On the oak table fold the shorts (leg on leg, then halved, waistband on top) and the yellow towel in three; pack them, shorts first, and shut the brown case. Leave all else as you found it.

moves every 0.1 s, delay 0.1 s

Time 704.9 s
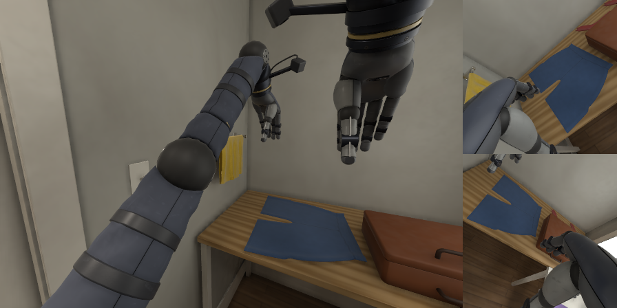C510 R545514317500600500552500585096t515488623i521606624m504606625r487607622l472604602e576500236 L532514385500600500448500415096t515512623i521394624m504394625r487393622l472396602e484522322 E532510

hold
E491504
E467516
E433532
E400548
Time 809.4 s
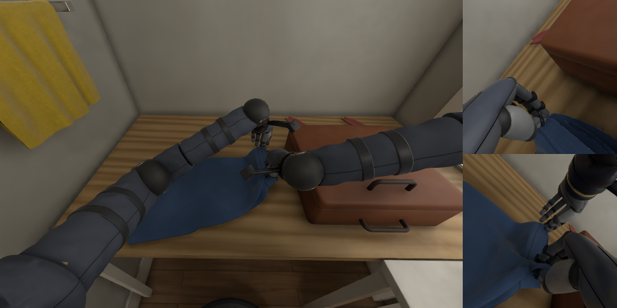C544 R533611338505598518495482598000t515547622i522558627m503555625r488549622l472550609e605534292 L531611373500600501460501409000t514453621i522446626m505445625r487451622l472449610e452588315 E506543

L500499501
hold
R499499499 L499498501
R497497498499499501500 L497496501
R494493498 L493493501
R491490499500499501500 L490490501501500500500
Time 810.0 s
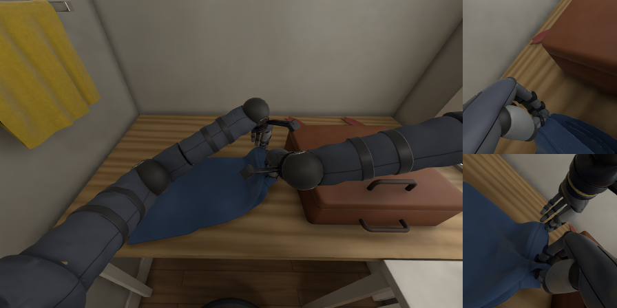C544 R532610337504598517495483598000t515547622i522558627m503555625r488549622l472550609e604534292 L531610373500600501460501409000t514453621i522446626m505445625r487451622l472449610e451588315 E506543

R487488499 L487487502
R485486499500499501500 L486485502501500499500
R485485498500498501500e490488501 L485483501501499499500
R486484498500498501500 L485483501
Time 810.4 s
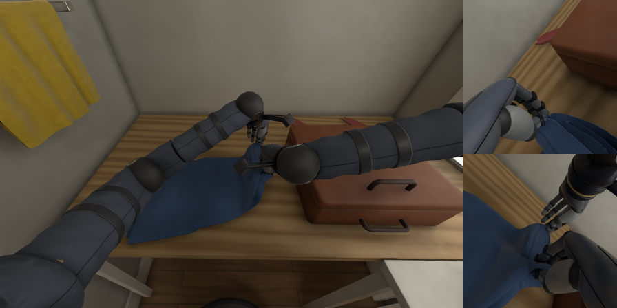C544 R526605337502598518493482598000t515547622i522558627m503555625r488549622l472550609e601530293 L526605373501600502460502409000t514453621i522446626m505445625r487451622l472449610e447587316 E506543

R485484498 L485483501
R484484498499499501500 L485484502501500500500
R485485499499498501500 L485484502
R485485499500498502500 L485484502501499500500e487491502
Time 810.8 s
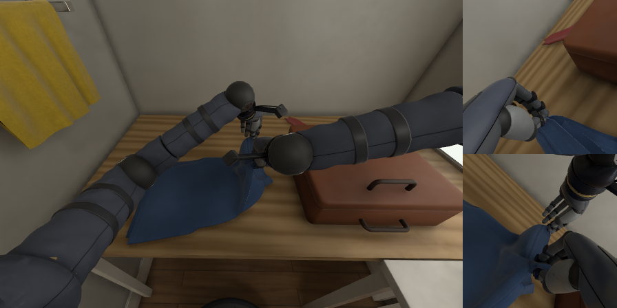C544 R520598337501598518491483598000t515548621i522558627m503555625r488549622l472550609e597526293 L520598373502600503460503408000t514453621i522446626m505445625r487451622l472449610e443585317 E506543

R485484498500498502500 L485483501501499500500
R485484498 L485483501
R486486498499499501500 L486484502501500500500
R487488498499499501500 L488486502
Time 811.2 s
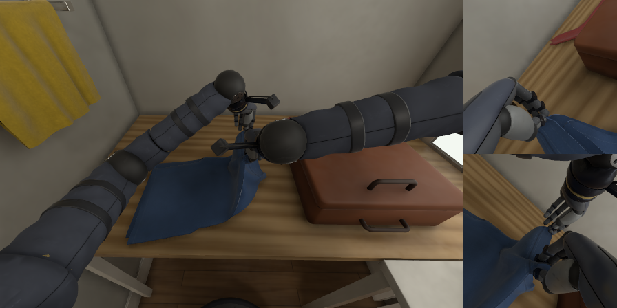C544 R514591337499598518489482598000t515548621i522558627m503555625r488549622l472550609e594523293 L513592373502600504461504408000t514453621i522446626m505445625r487451622l472449610e438581317 E506543

R491491498 L491490502501499500500
R494493498500499500500 L494493502
hold
R499499499 L499498502501500500500
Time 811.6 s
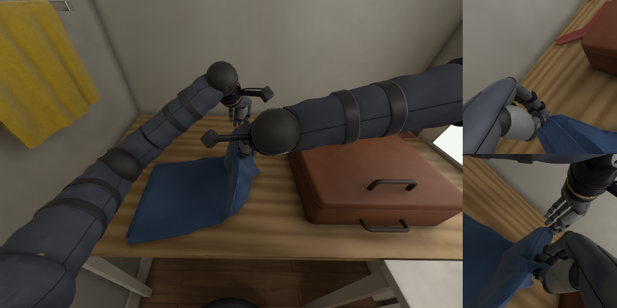C544 R510588337498598518488482598000t515548621i522558627m503556625r488549622l472550609e592521293 L510588373502600504461505408000t514453621i522446626m505445625r487451622l472449610e436580317 E506543

hold
hold
L499499501
B500500508
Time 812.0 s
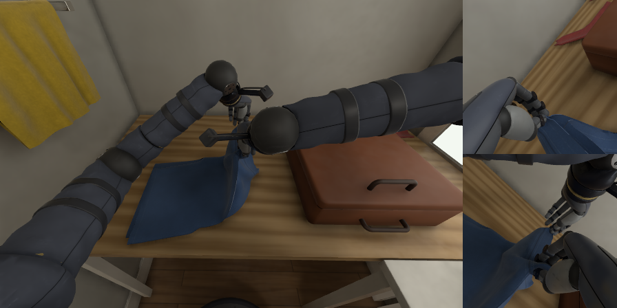C544 R510588337498598518488482598000t515548621i522558627m503556625r488549622l472550609e592521293 L510588373502600505461505408000t514453621i522446626m505445625r487451622l472449610e436580317 E506543

B500500523
R499500498 L498500502 B500500541
R497500498 B500500555
L496500502 B500500564
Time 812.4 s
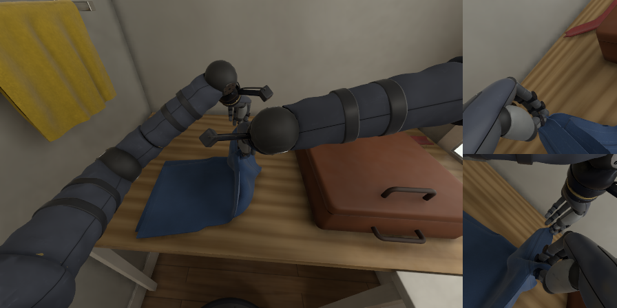C544 R510588337498598518488482598000t515548621i522558627m503556625r488549622l472550609e591521293 L510588373502600505461505408000t514453621i522446626m505445625r487451622l472449610e436580317 E506543

R498500499 B500500565
B500500560
R500500498500499501500 B500500548
R501500498 L501499501 B500500532
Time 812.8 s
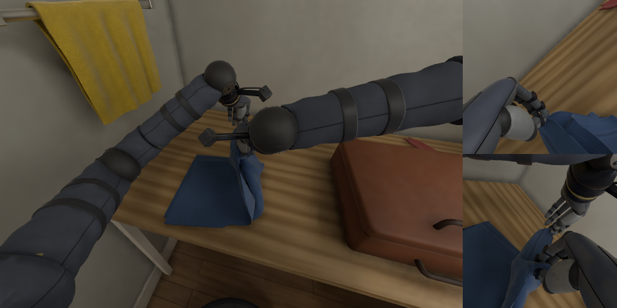C544 R510588337498598518488482598000t515548621i522558627m503556625r488549622l472550609e592521294 L510588373502600505461505408000t514453621i522446626m505445625r487451622l472449610e436580317 E506543

R502500498 L502499501 B500500514
R503500498499501500500 L503499501
hold
hold
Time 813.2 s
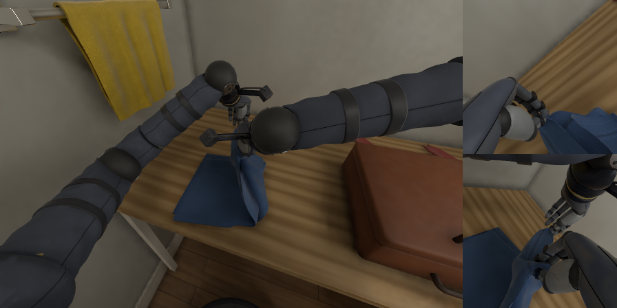C544 R510588337498598517488483598000t515548621i522558627m503556625r488549622l472550609e591521294 L510588373502600505461505408000t514453621i522446626m505445625r487451622l472449610e436580317 E506543

hold
hold
R498501500 L499501500500501500500
R496503501500501501500 L498503501
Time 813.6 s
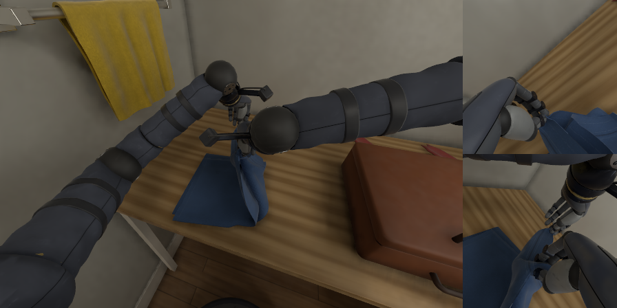C544 R510588337498598517488483598000t515548621i522558627m503555625r488549622l472550609e591521294 L510588372502600505461505408000t514453621i522446626m505445625r487451622l472449610e436580317 E506543

R492505502501502502500 L494506503500502500500
R489508503501502502500 L491508504500503500500
R486510504501502502500 L490511505500504500500
R485512505501503503500 L490512505500504500500
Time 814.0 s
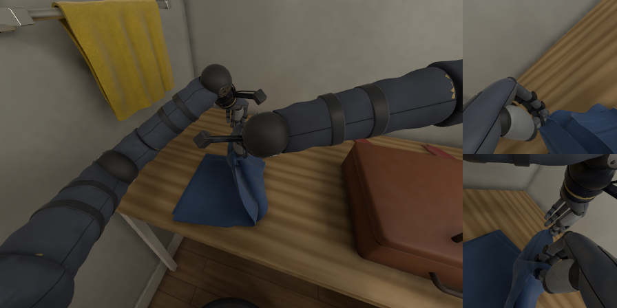C544 R506591339495598519491481598000t515548621i522558627m503555625r488549622l472550609e587524297 L507591374502600504457504410000t514453621i522446626m505445625r487451622l472449610e433582316 E506543

R485512505501503503500 L489513505499505500500
R484513504501503503500 L489513505499505500500
R484512505502504503500 L488513505500505500500
R484513505501504503500 L488513504500505501500
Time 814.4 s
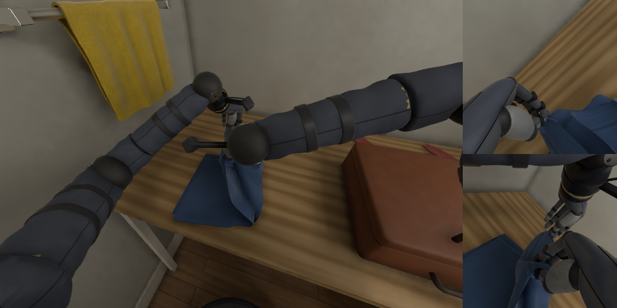C544 R499596341492598520497479598000t515548621i522558627m503555625r488549622l472550609e580527301 L502597376502600503451503413000t514453621i522446626m505445625r487451622l472449610e429585314 E506543

R484513505501503503500 L489513504499505500500
R485513504501503504500 L489513505499504500500
R485513504502502504500 L489514505500504500500
R485514504502501503500 L490514504500503501500
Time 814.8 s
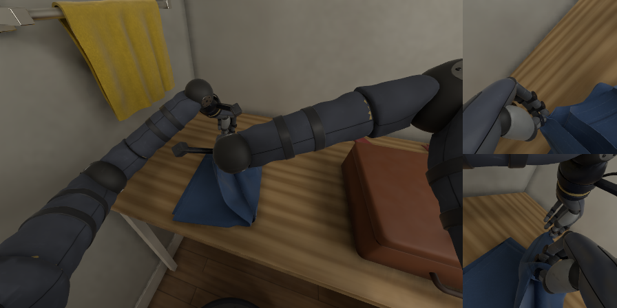C544 R492602343488597522502478597000t515548621i522558627m503555625r488549622l472550609e573532305 L497603377501600502445502417000t514453621i522446626m505445625r487451622l472449610e425588312 E506543

R486514504501499503500 L490513504
R486514504501497503500 L490513503499499500500
R486514505501496503500 L489513503499498500500
R486514505501496503500 L489513504500497500500
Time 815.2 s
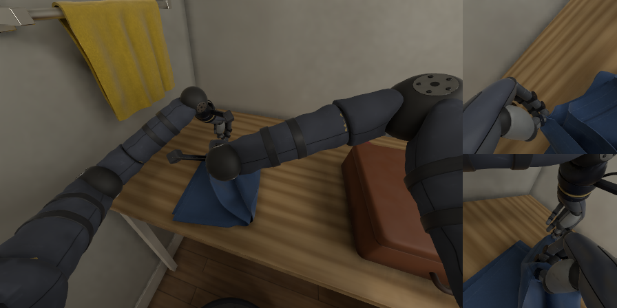C544 R486608345484596523499476597000t515548621i522558627m503555625r488549622l472550609e569538307 L493608379501600501445501416000t514453621i522446626m505445625r487451622l472449610e422590311 E506543

R486514504501496504500 L489514504500497500500
R487515504501496504500 L490514503500497500500
R488515504501496503500 L490513503500497501500
R488515504501496503500 L490514503
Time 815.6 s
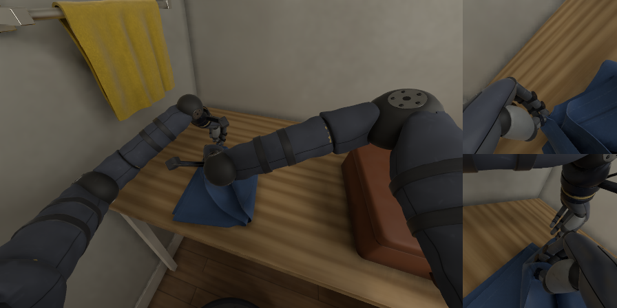C544 R480614347478595523495475597000t515548621i522558627m503555625r488549622l472550609e567544309 L488614380500600501449501414000t514453621i522446626m505445625r487451622l472449610e420593308 E506543

R488513503501496503500 L491513503499498500500
R489512503501497503500 L492510503500498500500
R493508502501498502500 L495507502500498500500
R496505501 L497505500
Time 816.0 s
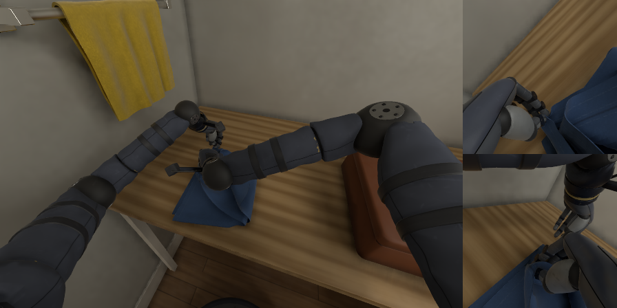C544 R476619348474594523492474596000t514548621i522558627m503555625r488549622l472550609e565549310 L485619381500600500451500413000t514453621i522446626m505445625r487451622l472449610e418595307 E506543

L499502500
hold
R500500500
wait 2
R501497499 L501497499
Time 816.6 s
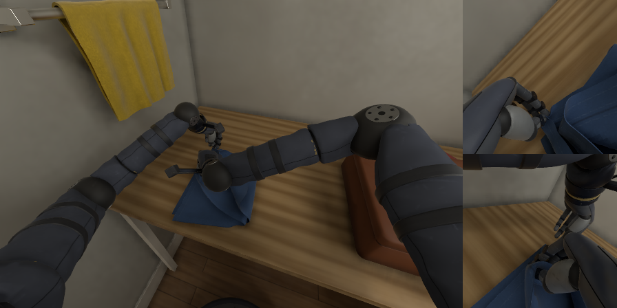C544 R475620348474594524491473596000t514548621i522558627m503555625r488549622l472550609e565550310 L485620381500600500452500412000t514453621i522446626m505445625r487451622l472449610e418595307 E506543

R504494498 L503494499
R507490497500501499500 L508490498500501500500
R511486497 L511486497
R514482496499502499500 L514482496501501500500
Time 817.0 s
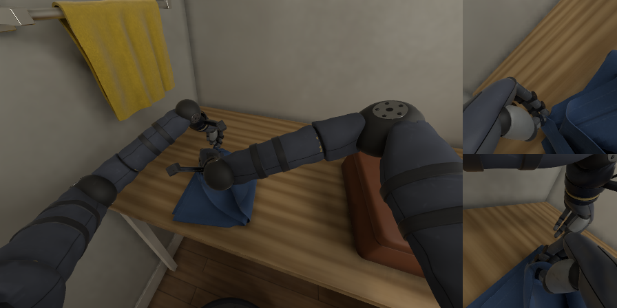C544 R478616348475594524492473596000t515548621i522558627m503555625r488549622l472550609e567546309 L488616381500600500451500413000t514453621i522446626m505445625r487451622l472449610e420594308 E506543

R516479495499502498500 L516479495501501500500
R517479495499502498500e512477493 L517479495501502500500
R517480495499502498500e512479493 L517480495
R517481495499503498500 L517480495500501500500
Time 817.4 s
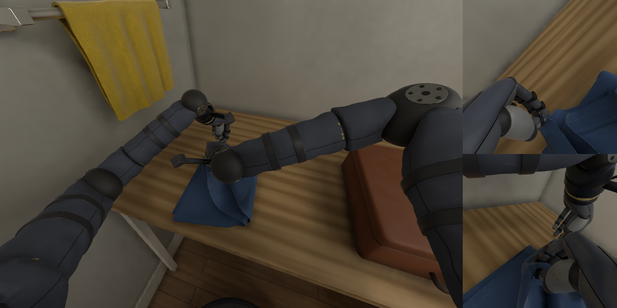C544 R485607346478595524494475597000t515548621i522558627m503555625r488549622l472550609e573538307 L494607379500600501449501414000t514453621i522446626m505445625r487451622l472449610e424590311 E506543

R518481494499503498500 L518480495500501500500
R519481494499503498500 L518481495501501499500
R519482494498502498500 L519482494501502499500
R518483495498502498500 L519483494
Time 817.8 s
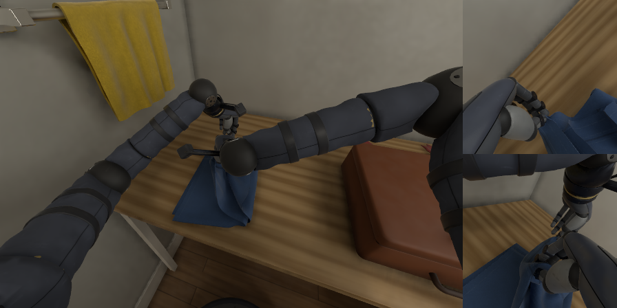C544 R493600343481596523498476597000t515548621i522558627m503555625r488549622l472550609e579532303 L502599377501600502448502415000t514453621i522446626m505445625r487451622l472449610e429587314 E506543

R519483495499502498500 L519483494500501500500
R520483494499502498500 L519483495500501500500e513486507
R520483494499502498500 L520484494
R520484494499502498500 L521484494501501500500
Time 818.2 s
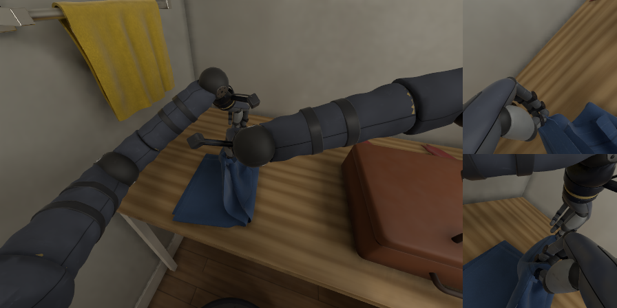C544 R502592341485596522500478597000t515548621i522558627m503555625r488549622l472550609e586526299 L510592374501600502446502416000t514453621i522446626m505445625r487451622l472449610e435581317 E506543

R521485494499502498500 L521484493501502500500
R522485494499502498500 L521485494
R522485493499502499500 L521485494500501500500
R522485494499502499500 L522486493500501500500
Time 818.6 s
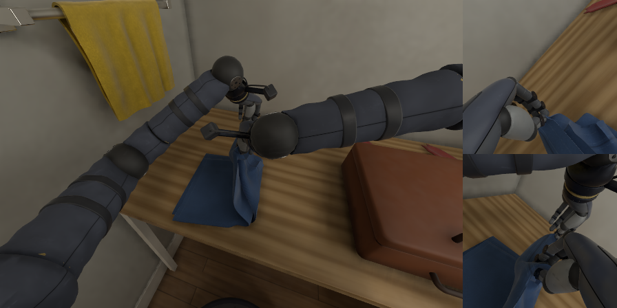C544 R511586339487597521502479598000t514548621i522558627m503555625r488549622l472550609e594523293 L520586372501600502445503417000t514453621i522446626m505445625r487451622l472449610e443577319 E506543

R522487493499502498500 L522486493
R520488494499502498500 L521488493500501499500
R517490495e513493486 L517489495
R512493497500501499500 L512493496500501500500
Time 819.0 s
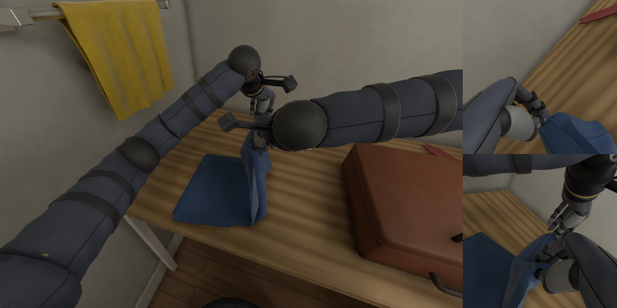C544 R520581336490597521504480598000t514548621i522558627m503555625r488549622l472550609e601520287 L528581369502600502444503418000t514453621i522446626m505445625r487451622l472449610e450573319 E506543

R507496498500501499500 L507496498
R503498498 L503498499
hold
hold
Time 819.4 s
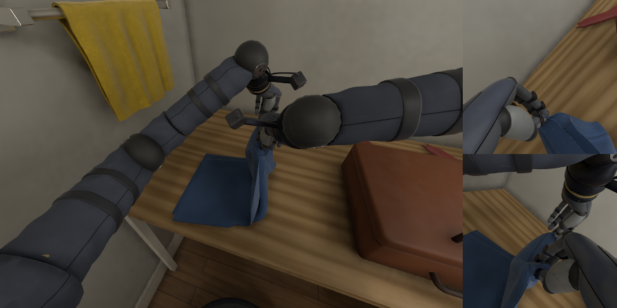C544 R522580336491597521505480598000t514548621i522558627m503555625r488549622l472550609e603519285 L530580369501600502443503418000t514453621i522446626m505445625r487451622l472449610e452572319 E506543

R500500500
hold
R498501501 L499501500
R496503501 L497503501
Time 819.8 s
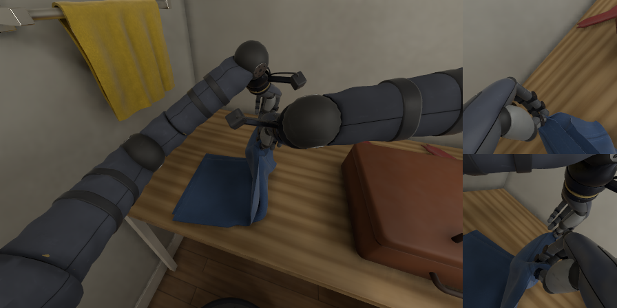C544 R522580336491597521505480598000t514548621i522558627m503555625r488549622l472550609e602519285 L530580369501600502443503418000t514453621i522446626m505445625r487451622l472449610e452572320 E506543

R492506502 L492506502
R488510503500499501500 L488510503500499500500
R485513504 L485513504
R483515505501499501500 L484516505500499500500
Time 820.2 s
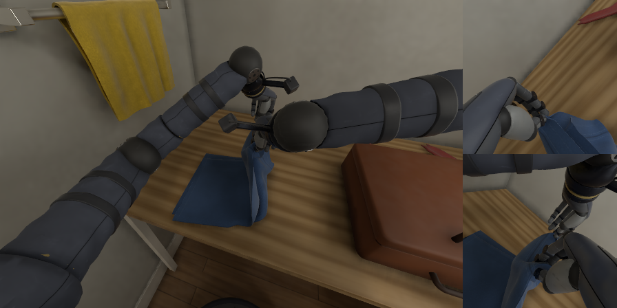C544 R517584337490597521504480598000t514548621i522558627m503555625r488549622l472550609e598521289 L526584370501600502444503417000t514453621i522446626m505445625r487451622l472449610e448575319 E506543

R482516505501499501500 L484516506500499500500
R482516504501498501500 L484517505500499500500
R482516504501498501500 L483516504500499500500
R482516505501499502500 L483517505
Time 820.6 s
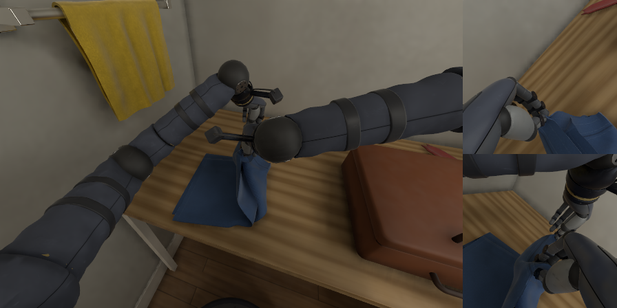C544 R509591339488597522502479598000t514548621i522558627m503555625r488549622l472550609e591525295 L519591372501600502445503416000t514453621i522446626m505445625r487451622l472449610e441581318 E506543

R482517505501499502500 L484516505500499500500
R483517505 L484517505
R483517504501498501500 L484517505500499500500
R483516505 L484517505500498500500
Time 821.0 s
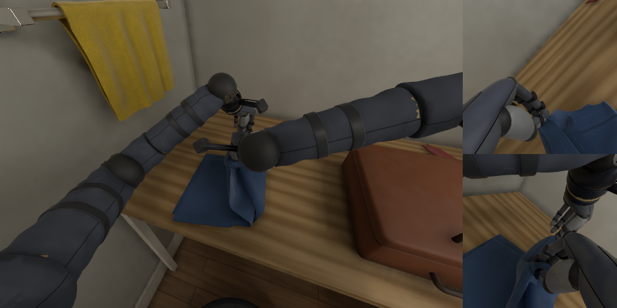C544 R502598341486596522501477597000t514548621i522558627m503555625r488549622l472550609e585530301 L512598374501600502446503416000t514453621i522446626m505445625r487451622l472449610e436585316 E506543

R483517504500498501500 L484517504
R483517504500498501500 L484517504499499501500
R484518504501498502500 L484517505499499501500
R484518505 L484518505
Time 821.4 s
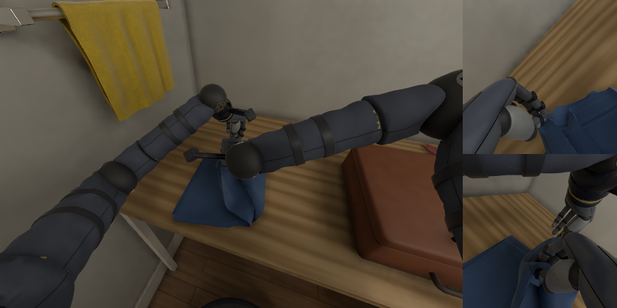C544 R495606343484596523499477597000t514548621i522558627m503555625r488549622l472550609e578536305 L505606376500600501448501415000t514453621i522446626m505445625r487451622l472449610e431589313 E506543

R484518505501498502500 L484518505500498500500
R483518504e485513507 L484518505
R484518504501498501500e485512506 L485518504500499500500
R484517504501498501500e485512505 L485518504499499500500
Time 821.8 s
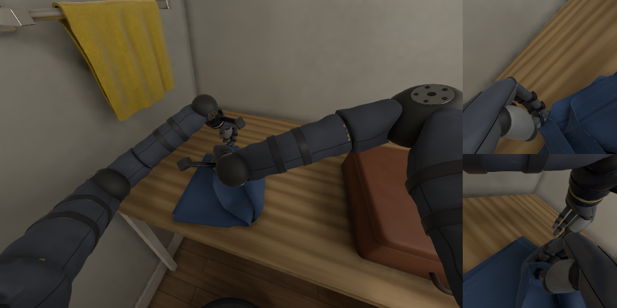C544 R488614345481595523497476597000t514548621i522558627m503555625r488549622l472550609e572542308 L498614378500600501450501414000t514453621i522446626m505445625r487451622l472449610e426593310 E506543

R486517504500498502500 L487516504e490504496
R488514504 L488514504500499500500
R491511502 L491511503500499501500
R494507501501499501500 L495507501
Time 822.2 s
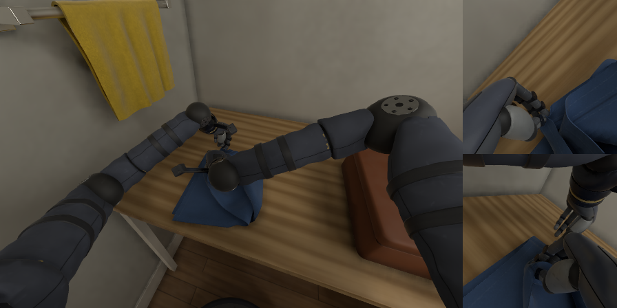C544 R482620347479595523495476597000t514548621i522558627m503555625r488549622l472550609e567546309 L493619379500600500451500413000t514453621i522446626m505445625r487451622l472449610e422595309 E506543

R497503500 L497503500500499500500
L499501500
hold
hold
R500500500
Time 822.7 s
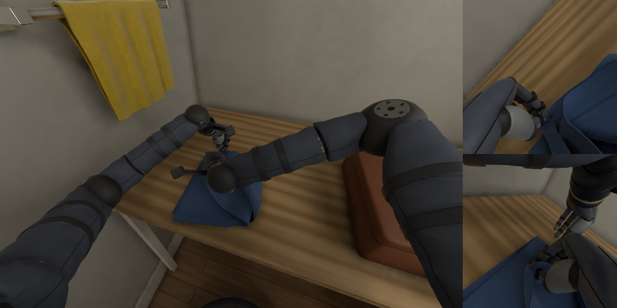C544 R482620347479595523495475597000t514548621i522558627m503555625r488549622l472550609e567547309 L492620380500600500452500412000t514453621i522446626m505445625r487451622l472449610e422595308 E506543

hold
Rt505523486i497478490m502494496r499504500l499504501
Rt502499498i498496496m501506499r499511501l498513501
Rt500477503i498511499m501515501r500521500l500522500
Rt500472504i497515499m500516501r501516500
Rt501472503i498516500m500514501r501509499
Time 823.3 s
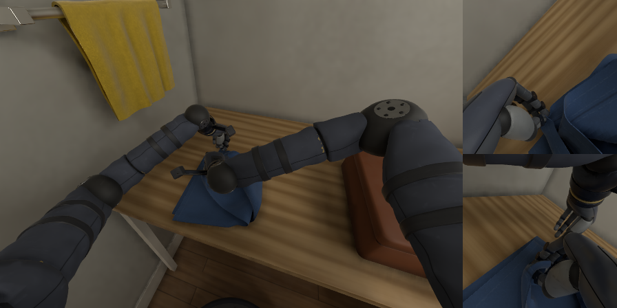C544 R481620347479595523495475597021t515531624i521567626m504568625r487567622l472570610e567547309 L493620380500600500452500412000t514453621i522446626m505445625r487451622l472449610e422595308 E506543

Rt500486501i499507500m500505500r500506499l501505499
Rt500496500i500501500
Rt500502500r500503500
Rt500503500
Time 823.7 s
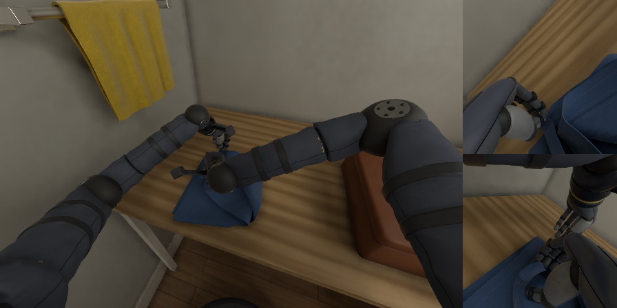C544 R481620347479595523495475597039t515520624i521573625m504573625r488573621l472575609e567547309 L493620380500600500452500412000t514453621i522446626m505445625r487451622l472449610e422595308 E506543

Ri500499500
hold
Rt500501500
hold
R500498500
R500496500
R500491500
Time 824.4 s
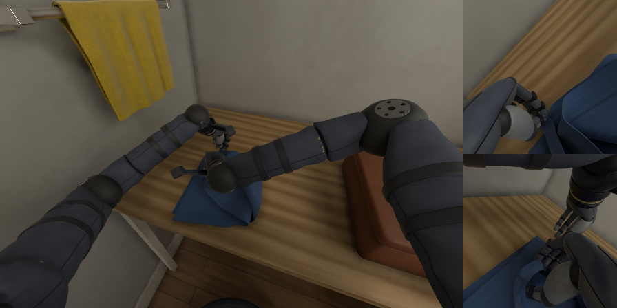C544 R481620347478595523495475597037t515521624i521572625m504573625r488573621l472575609e567547309 L493620380500600500452500412000t514453621i522446626m505445625r487451622l472449610e422595308 E506543

R500486500
R500483500
R500482500
R500483500499501499500
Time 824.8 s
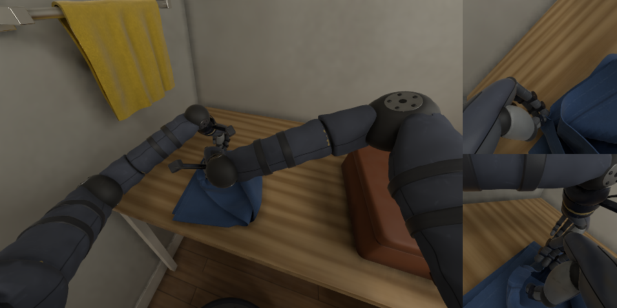C544 R481613347478595523495475597037t515521624i521572625m504573625r488573621l472575609e568542308 L493620380500600500452500412000t514453621i522446626m505445625r487451622l472449610e422595308 E506543

R501485499
R503486499499501498500
R506487499498501498500
R508487499498501498500
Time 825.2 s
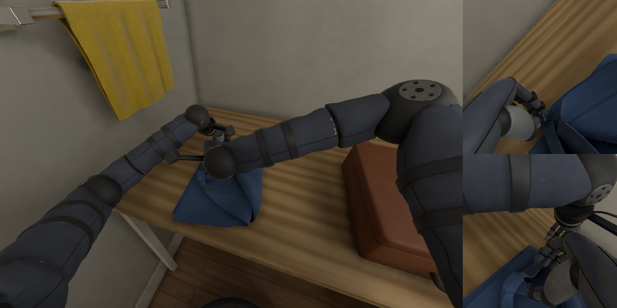C544 R483607347481596522496477597037t515521624i521572625m504573625r488573621l472575609e569538307 L493620380500600500452500412000t514453621i522446626m505445625r487451622l472449610e422595308 E506543

R509488498
R511488497499501499500
R513489497498502498500
R515489497
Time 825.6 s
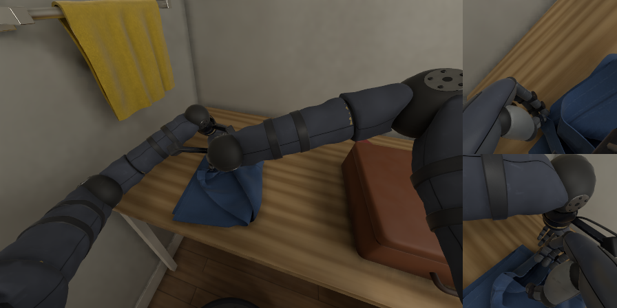C544 R488602346484597520497479598037t515521624i521572625m504573625r488573621l472575609e572534305 L493620380500600500452500412000t514453621i522446626m505445625r487451622l472449610e422595308 E506543

R517490496499501498500
R519491496498501498500
R520491496498501498500
R522492495498501499500
